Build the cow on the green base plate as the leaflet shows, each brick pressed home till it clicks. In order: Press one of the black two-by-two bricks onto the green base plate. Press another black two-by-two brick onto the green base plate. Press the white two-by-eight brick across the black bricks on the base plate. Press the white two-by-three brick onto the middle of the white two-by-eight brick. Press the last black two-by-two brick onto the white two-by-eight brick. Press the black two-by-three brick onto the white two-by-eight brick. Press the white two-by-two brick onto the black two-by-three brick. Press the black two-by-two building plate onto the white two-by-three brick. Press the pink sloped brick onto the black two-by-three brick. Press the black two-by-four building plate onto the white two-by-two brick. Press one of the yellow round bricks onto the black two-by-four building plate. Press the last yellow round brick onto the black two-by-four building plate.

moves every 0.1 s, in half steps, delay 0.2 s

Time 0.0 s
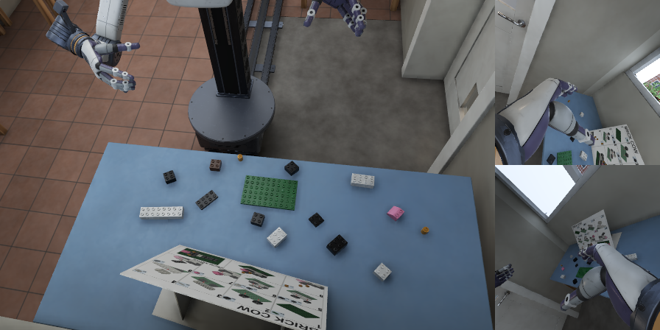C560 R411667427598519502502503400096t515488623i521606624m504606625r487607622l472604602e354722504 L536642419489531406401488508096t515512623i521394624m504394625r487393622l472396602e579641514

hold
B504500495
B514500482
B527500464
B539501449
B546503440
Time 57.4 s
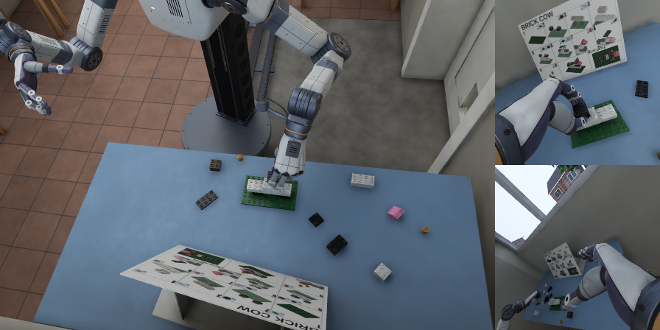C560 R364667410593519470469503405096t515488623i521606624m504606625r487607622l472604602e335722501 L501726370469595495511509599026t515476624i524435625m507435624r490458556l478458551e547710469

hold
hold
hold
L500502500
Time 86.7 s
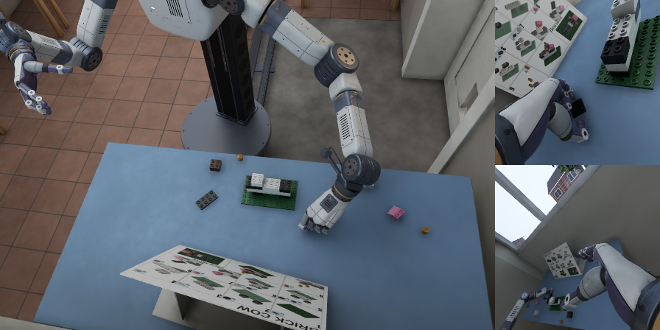C560 R364667410593519470469503405096t515488623i521606624m504606625r487607622l472604602e335722501 L527754348497600498581504559027t516482607i516424607m506457574r490460566l479461560e546697441

Li501505500
Lt500500501i500505500
Lt499504500i500505500
Li500505500
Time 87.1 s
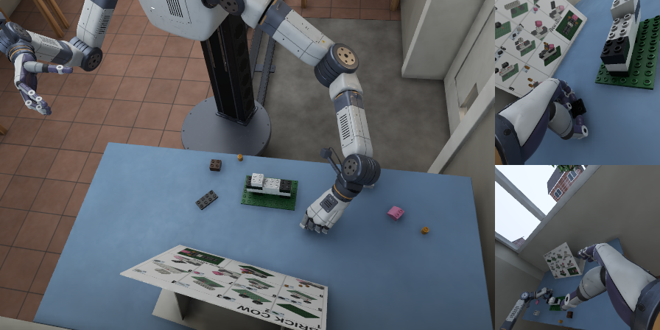C560 R364667410593519470469503405096t515488623i521606624m504606625r487607622l472604602e335722501 L527754348497600498581504559019t517478606i517431608m506457574r490460566l479461560e546697441

Lt500503500i501505500
Li501505500
Lt500499500i500502499
Lt500495499i500504497m500500499r500500498l500500498
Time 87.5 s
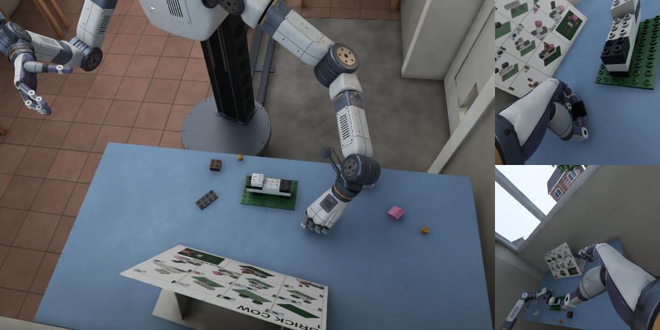C560 R364667410593519470469503405096t515488623i521606624m504606625r487607622l472604602e335722501 L527754348496600498581504559019t516481606i518436608m506457574r490460566l479461560e546697441

Lt501491498i501507496m501500497r500500497l501500497
Lt501491498i502508496
Li502510495m500500497r500500497l501499497
Lm500500497r500500497
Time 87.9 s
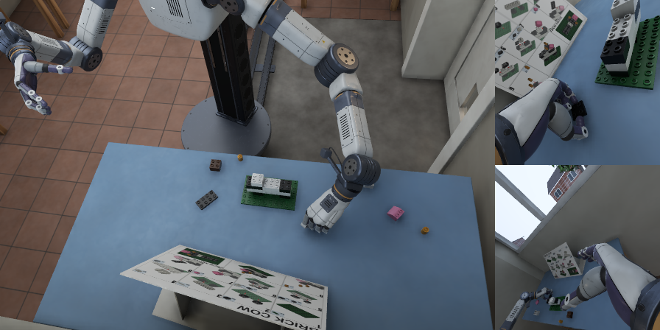C560 R364667410593519470469503405096t515488623i521606624m504606625r487607622l472604602e335722501 L527754348497600498581504559017t517478607i518436608m506457572r490460564l479461558e546697441

Lt499495497m500500497r500500497l500500498
Lm500500497r500500497l500500498
hold
Lm500500497r500499497l500499498
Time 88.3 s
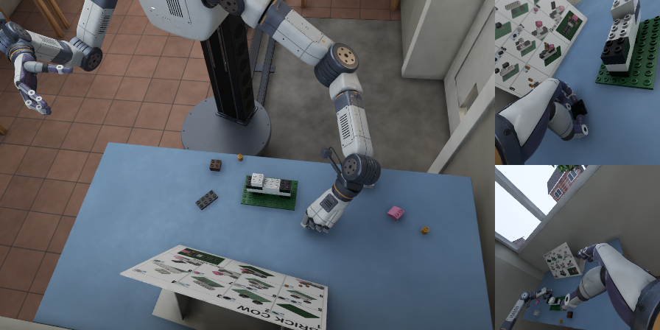C560 R364667410593519470469503405096t515488623i521606624m504606625r487607622l472604602e335722501 L527754348497600498581504559016t517477607i518435609m506457569r490460561l479460555e546697441

hold
hold
Lm500499498r499499499l500499498
hold
hold
Lm500499499r500499499
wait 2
L498480501500498500500
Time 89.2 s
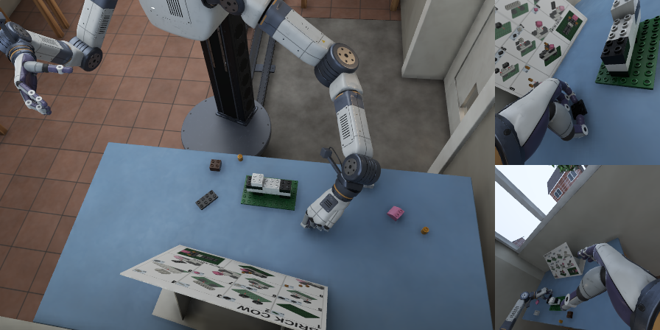C560 R364667410593519470469503405096t515488623i521606624m504606625r487607622l472604602e335722501 L527754348497600498581504559016t517477607i518435609m506455563r490458556l478458551e546697441

L494454502500496500500
L483432512498486501500
L466428526500476500500
L455442536502468499500
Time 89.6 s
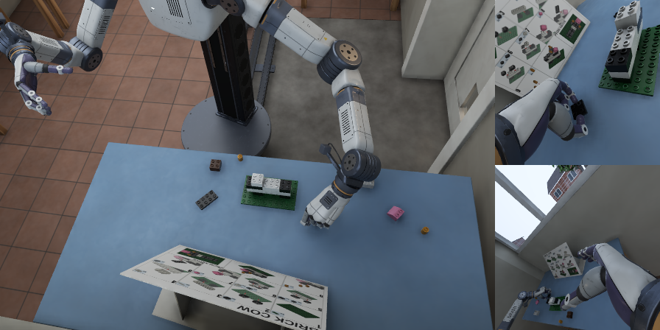C560 R364668410593519470469503405096t515488623i521606624m504606625r487607622l472604602e335722501 L526748348497600497579504561017t517477608i518435609m506455562r490458556l478458551e548695442

L449462537501464502500
L448472540501462502500
L450472539501460502500
L448472540501460502500t498495496i502511495
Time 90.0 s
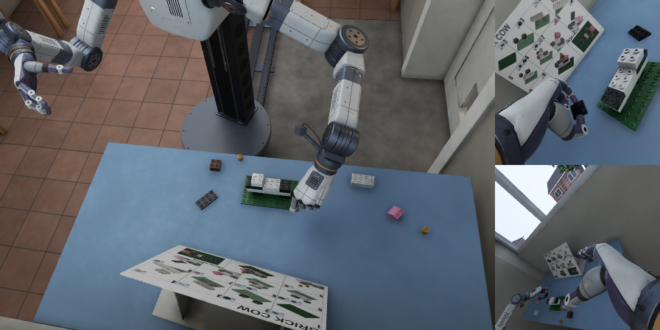C560 R364667410593519470469503405096t515488623i521606624m504606625r487607622l472604602e335722501 L517736356497600497562504578017t517477608i518435609m506455562r490458556l478458551e554692453

L448472540503460501500
L447472538502460499500
L451476537500462500500
L463492529501472502500
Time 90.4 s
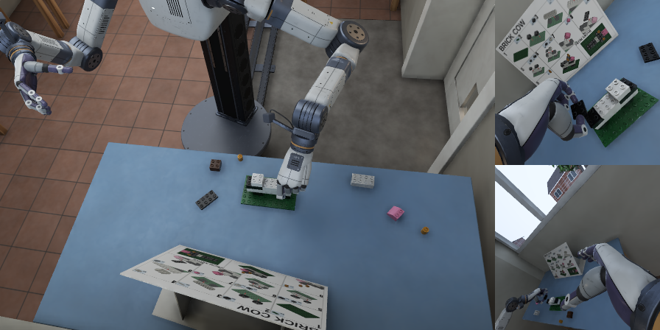C560 R364667410593519470469503405096t515488623i521606624m504606625r487607622l472604602e335722501 L507731364498600496540504592016t517477608i518435609m506455562r490458556l478458551e555694460

L476506518501482502500
L488510508500490500500
hold
L500500500502500499500
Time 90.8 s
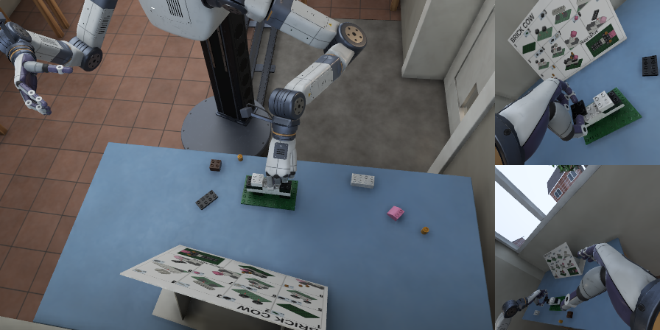C560 R364667410593519470469503405096t515488623i521606624m504606625r487607622l472604602e335722501 L499729370499600496518504598016t516476608i518435609m506455562r490458556l478458551e554696461

L500500500
hold
hold
hold
L500504500503498510500
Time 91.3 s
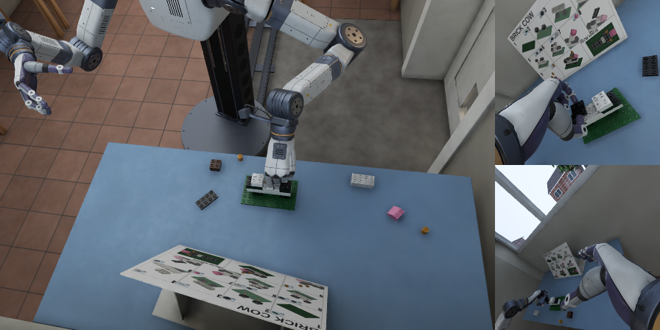C560 R364667410593519470469503405096t515488623i521606624m504606625r487607622l472604602e335722501 L499729370499600496518504598016t516476608i518435609m506455562r490458556l478458551e554696460

L502510499506496517500
L504520499506494519500
L502526499506494517500
L500524500
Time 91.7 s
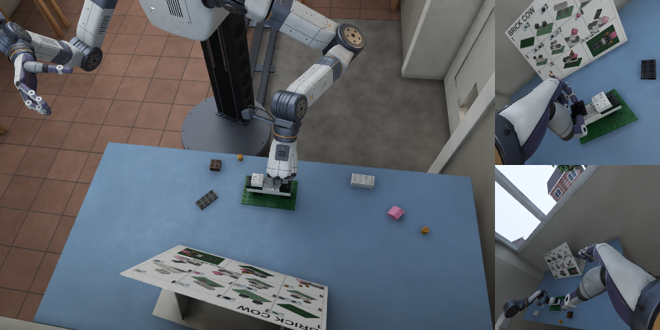C560 R364667410593519470469503405096t515488623i521606624m504606625r487607622l472604602e335722501 L499731370491600499516502599016t516476608i518435609m506455562r490458556l478458551e554698461

L500516500
L500510500
L500506500
L500504500
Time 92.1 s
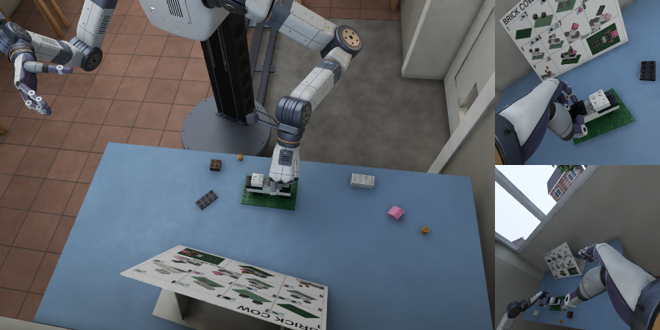C560 R364667410593519470469503405096t515488623i521606624m504606625r487607622l472604602e335722501 L498735370485599501514501599016t516476608i518435609m506455562r490458556l478458551e553701463

hold
L500502500
hold
hold
hold
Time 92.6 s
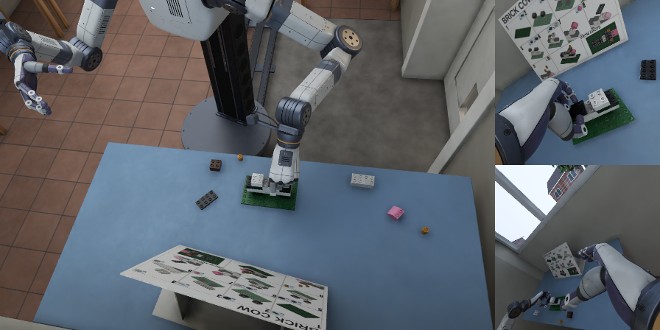C560 R364667410593519470469503405096t515488623i521606624m504606625r487607622l472604602e335722501 L498736370485599501513501599016t516476608i518435609m506455562r490458556l478458551e552701464

hold
L500504500
L500508500
L500512500
L500516500
L500522500e501500504
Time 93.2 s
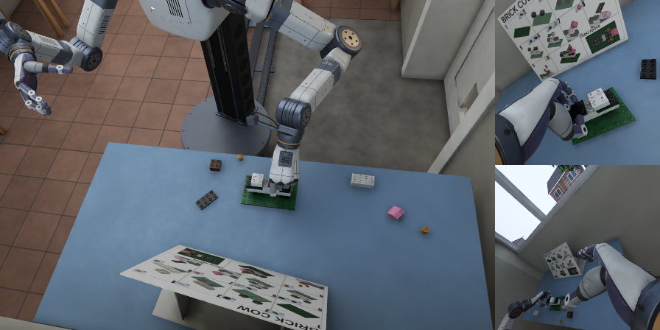C560 R364667410593519470469503405096t515488623i521606624m504606625r487607622l472604602e335722501 L498737370485599500513502599016t516476608i518435609m506455562r490458556l478458551e552701464

L502526499t499495496i501511496
hold
hold
L502518499
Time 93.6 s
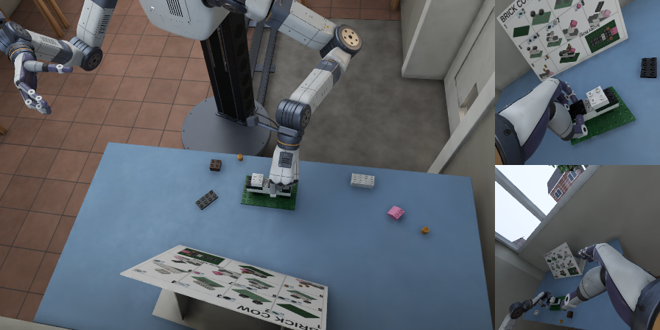C560 R364667411593519470469503405096t515488623i521606624m504606625r487607622l472604602e335722501 L498738370485599500514502599016t516476606i518434608m506455562r490458556l478458551e552701464

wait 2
L502508499t499498499i501506499
L502502499t501500500i500501500
L502500499t500502500i500498500
Lt499505501i499496500
Lt497510503i498487499m500501503r500501502l500501501
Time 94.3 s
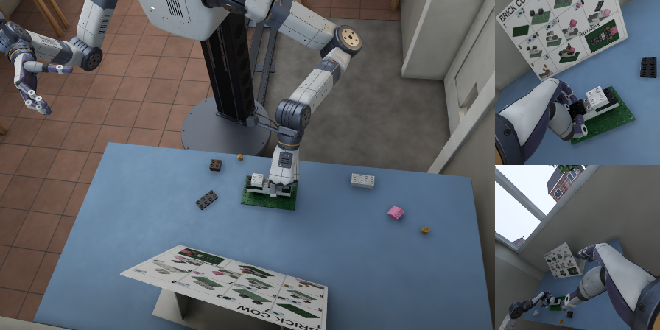C560 R364668410593519470469503405096t515488623i521606624m504606625r487607622l472604602e335722501 L498738370486599500514502599016t516476606i517435608m506455562r490458556l478458551e552701464

L500498500t498513511i498482509m500501506r500503503l501503503
L500492500t499509509i499487509r500501506l501502505
L500484500i499493507m500500506r500501504
L500474500t500502502i500499502m500500506r500500503l500500502
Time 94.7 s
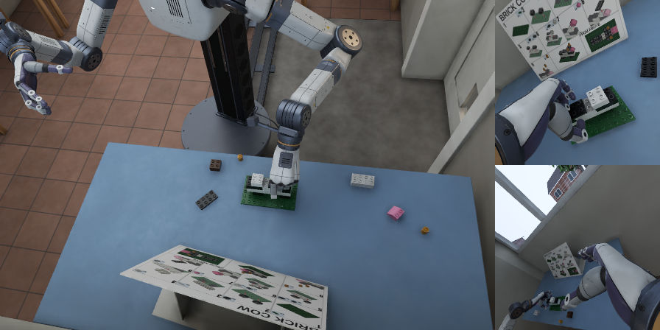C560 R364667410593519470469503405096t515488623i521606624m504606625r487607622l472604602e335722501 L499738370486599501513501599032t514486611i515421611m506456565r490459558l478460552e552701464

L500466500r500500502l500500503
L500466500t501501500r500500502
L498474501m500500501r500500502l500500503
L498484501r500500502
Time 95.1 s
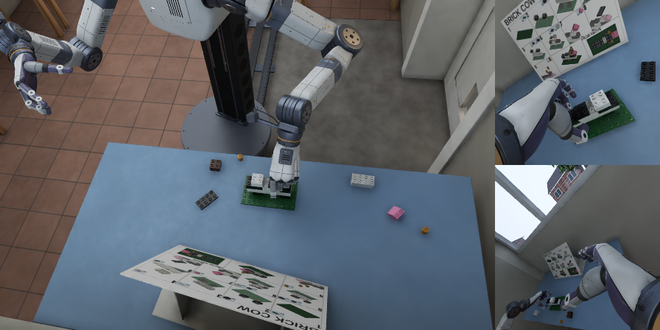C560 R364667410593519470469503405096t515488623i521606624m504606625r487607622l472604602e335722501 L499733370486599501513501599041t514492617i515415618m506456573r490460563l479461556e553700463

L500496500r500500502
hold
hold
hold
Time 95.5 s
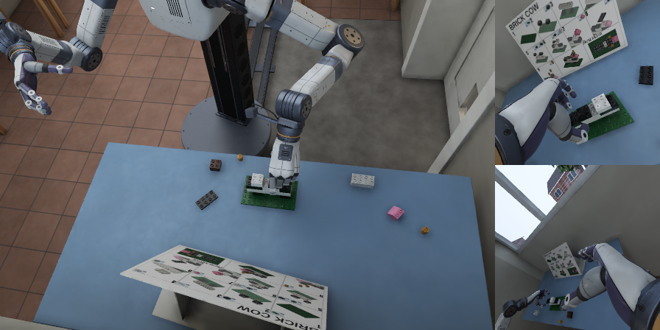C560 R364667410593519470469503405096t515488623i521606624m504606625r487607622l472604602e335722501 L499729370486599501513501599041t515492617i515415618m506456574r490460565l478461559e553699462

Lt500502502i500497503
Lt501508505i500490506
Lt501514507i500486506
Lt495516504i500485503
Lt500510501i501493500
Lt500506499i500495499
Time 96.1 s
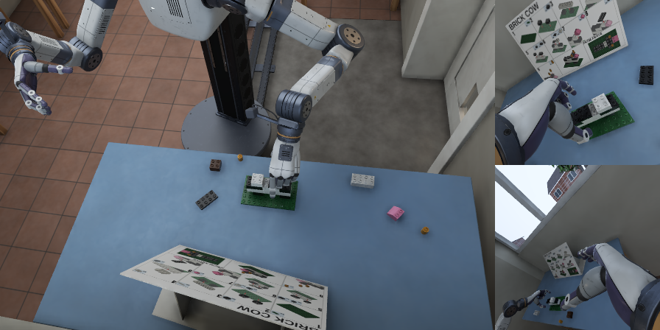C560 R364667410593519470469503405096t515488623i521606624m504606625r487607622l472604602e335722501 L499729370486599501513501599055t516500622i515404624m506456574r490460566l478461559e553699462

Li500498500
hold
hold
hold
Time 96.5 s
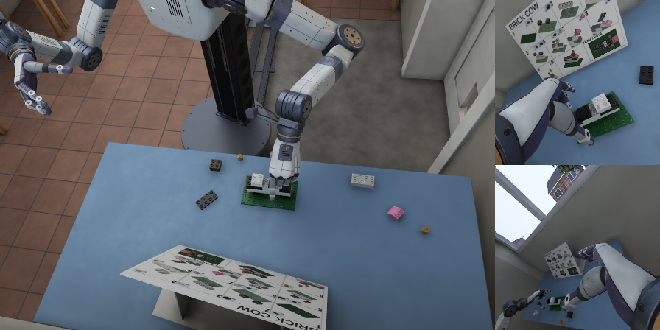C560 R364667410593519470469503405096t515488623i521606624m504606625r487607622l472604602e335722501 L499729370486599501513501599072t515512623i515394624m506456574r490460566l478461559e553699462

Le488520502
L502500499e467554502
Le450576501
Le441580498
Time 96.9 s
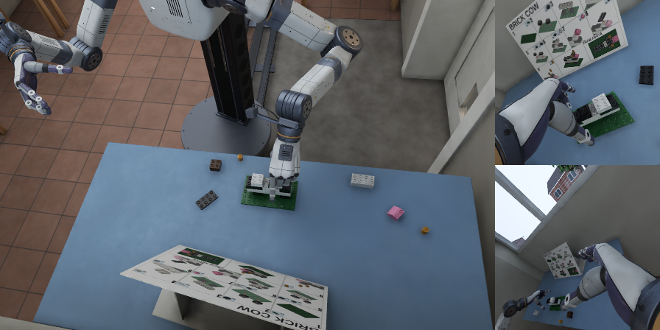C560 R364667410593519470469503405096t515488623i521606624m504606625r487607622l472604602e335722501 L499729370486599501513501599072t515512623i515395624m506456574r490460566l478461559e552700463

Le435574494
Le430570491
Le424564487
L500500500e419560484
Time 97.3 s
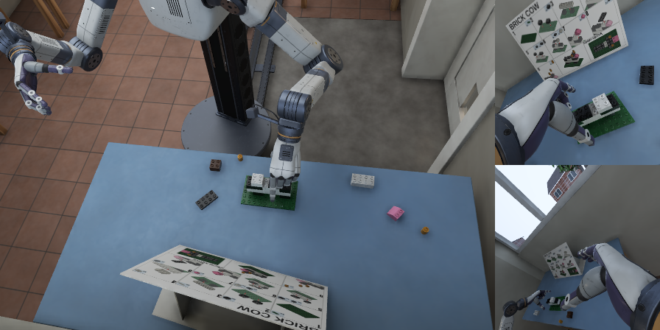C560 R364667410593520470469503405096t515488623i521606624m504606625r487607622l472604602e335722501 L499729370485599500514502599072t515512623i515395624m506456574r490460566l478461559e540717462

Le416552481
Le436536483
hold
hold
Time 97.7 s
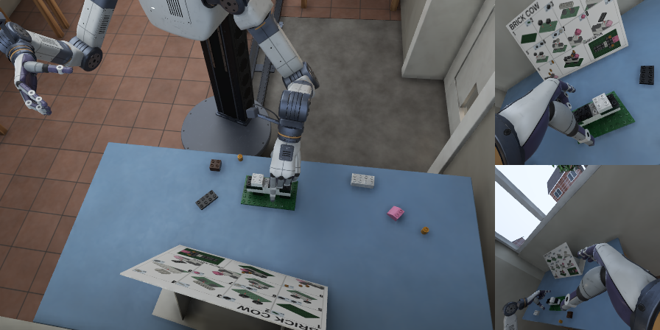C560 R364667410593520470469503405096t515488623i521606624m504606625r487607622l472604602e335722501 L498729370485599500514502599072t515512623i515395624m506456574r490460566l478461559e523729459

L504478501t500498501i500502501
L514460498499502498500t500488502i500511502
L547468489496512493500i500511501
L582490482492520488500t500487501i500511500
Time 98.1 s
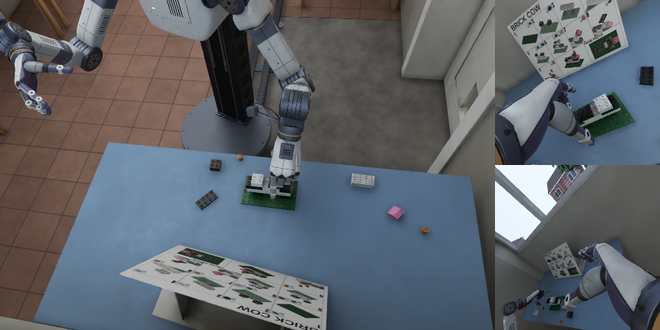C560 R364667410593519470469503405096t515488623i521606624m504606625r487607622l472604602e335722501 L499726370486599500514502599070t515511623i515396624m506456574r490460566l478461559e520731457

L602504478491524486500
L606512476491524484500i500509499
L604514477489524485500t500497498i500505500
L604514477489524485500t500493499i500505500
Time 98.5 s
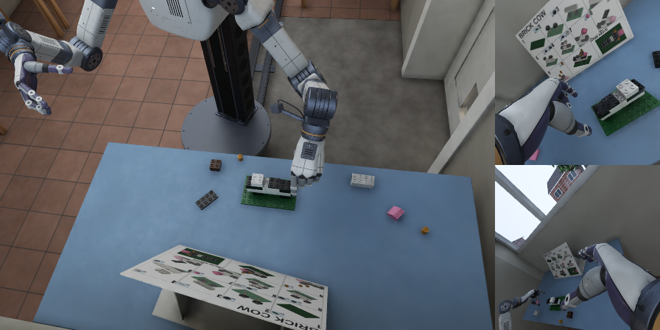C560 R364667410593519470469503405096t515488623i521606624m504606625r487607622l472604602e335722501 L517724366494600497528505596047t515496626i515410625m506456574r490460566l478461559e528725456

L604514477490524482500t500499500i500503500
L606516476490524482500t500495500i500511499m500500499r500500499l501500499e526472490
L606516476488524483500t500499500i500502500m500500501r500500501l501500500
L606516476488524483500t500491500i500506500m500500499r500500499l500500499
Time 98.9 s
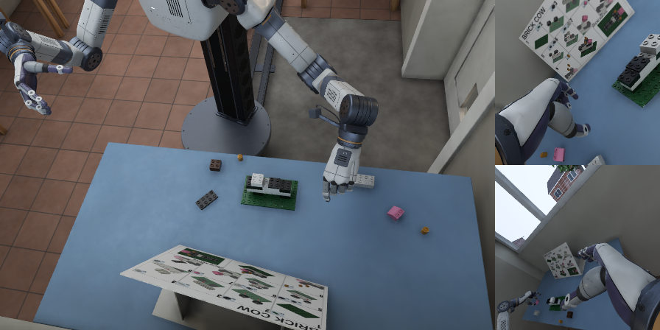C560 R364667410593519470469503405096t515488623i521606624m504606625r487607622l472604602e335722501 L539728360504599490546507588040t515492625i515417625m506456574r490460566l478461559e535719456

L606514478490524482500t500498500i500496501m500500501r500500501l500500501
L605514479491524484500t500499500i500497500
L604514477491524484500
L598518479491522484500
